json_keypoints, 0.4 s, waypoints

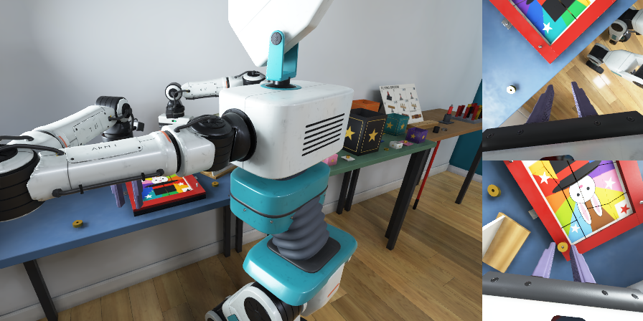R 547 27 888, 0 0 -100, 80 60 0, 34. L 299 331 912, 0 0 -100, -76 -65 0, 41. Base. Camera -342 532 1323, 65 -63 -42, -69 -72 3
{"right": {"points": [546.6, 26.7, 1008.1, 524.8, 10.7, 888.1, 568.2, 42.8, 888.1]}, "left": {"points": [298.1, 331.1, 1031.6, 275.4, 310.6, 911.5, 321.9, 350.9, 911.6]}, "base": [0.0, 0.0, 0.000]}

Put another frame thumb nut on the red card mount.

{"right": {"points": [565.9, -89.0, 1013.8, 545.0, -105.8, 893.8, 586.7, -71.5, 893.9]}, "left": {"points": [315.6, 192.4, 1022.9, 293.2, 171.5, 902.8, 338.5, 213.0, 902.9]}}
